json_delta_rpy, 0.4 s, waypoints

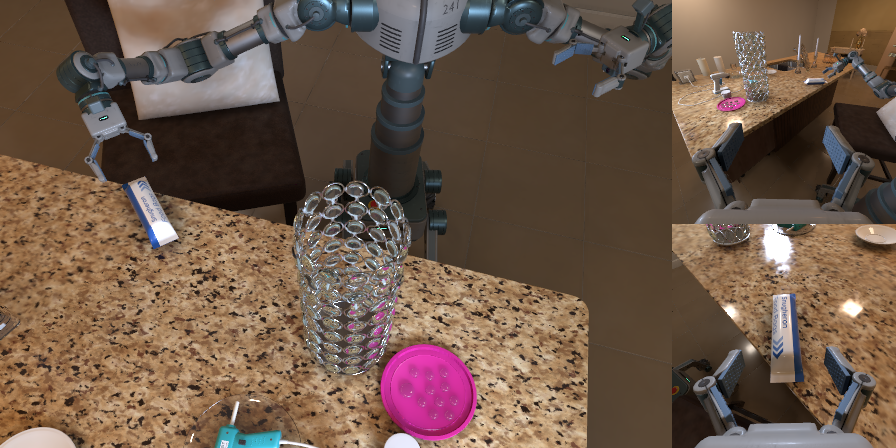R 465 -602 78, 68 45 -58, 55 -83 0, 96. L 368 256 260, 48 -87 -16, -88 -48 -4, 96. Base. Camera 1156 -168 884, -58 -1 -82, -2 100 0

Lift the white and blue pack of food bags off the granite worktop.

{"right": {"position": {"x": 42.5, "y": 27.2, "z": -52.0}, "rotation": {"roll": -0.3, "pitch": 0.2, "yaw": 0.4}, "grip": 0.79}, "left": {"position": {"x": 0.3, "y": 0.1, "z": -0.1}}, "base": {"forward": 0.0, "left": -0.1, "turn_left": 0.0}}
